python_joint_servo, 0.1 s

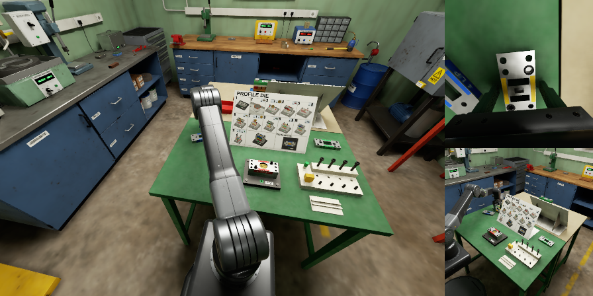R joints -25 76 27 0 77 -61, 767 255 877, 0 -1 -100, 100 -6 0, 76. Torso joints 493. Base. Camera -86 17 1538, 70 13 -70, 18 -98 0
arm.servo_j([-0.435, 1.323, 0.464, -0.006, 1.353, -1.073])
arm.gripper.move(0.076)
torso.move(0.493)
base.move(0.000, 0.000, 0.000)

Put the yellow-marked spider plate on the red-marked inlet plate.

arm.gripper.move(0.036)
